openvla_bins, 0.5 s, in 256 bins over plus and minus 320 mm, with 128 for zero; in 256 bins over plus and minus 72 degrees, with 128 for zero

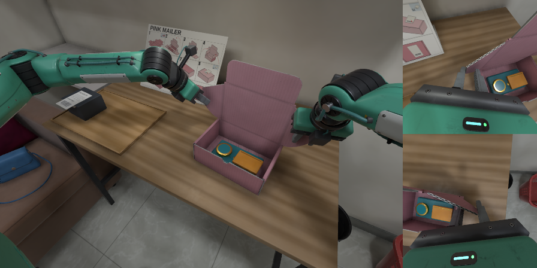R 279 15 513, 11 39 91, 96 18 -19, 31. L 8 -120 639, 58 26 77, 52 61 -60, 22. Base. Camera 523, 0 -71 -70

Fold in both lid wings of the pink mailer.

113 131 126 129 147 146 32 131 140 117 128 108 106 26 128 128 128
